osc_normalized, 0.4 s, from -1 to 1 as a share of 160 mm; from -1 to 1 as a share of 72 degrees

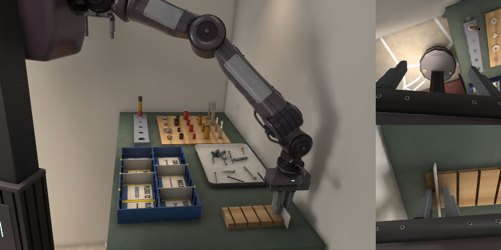R 29 -772 32, 0 1 -100, -40 92 0, 18. L 510 35 397, 0 0 -100, 0 -100 0, 110. Base. Camera -765 -666 571, 90 20 -37, 24 -97 6

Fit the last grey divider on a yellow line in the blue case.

[0.006, -0.002, 0.001, -0.003, 0.005, 0.000, 1.00, 0.000, 0.000, 0.000, 0.000, 0.000, 0.000, -1.00, 0.000, 0.000, 0.000]
